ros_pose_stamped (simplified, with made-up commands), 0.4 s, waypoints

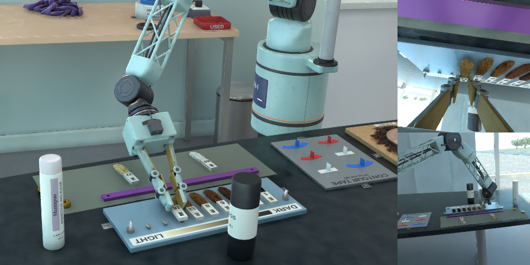R 737 834 52, -11 83 -55, -99 -13 1, 23. Camera 1170 2195 839, -31 -87 -39, -95 32 5
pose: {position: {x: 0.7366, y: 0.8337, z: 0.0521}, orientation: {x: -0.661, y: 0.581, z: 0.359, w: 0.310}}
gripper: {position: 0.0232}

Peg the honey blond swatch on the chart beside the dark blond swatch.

pose: {position: {x: 0.7364, y: 0.8329, z: 0.0464}, orientation: {x: -0.661, y: 0.580, z: 0.358, w: 0.313}}
gripper: {position: 0.0214}
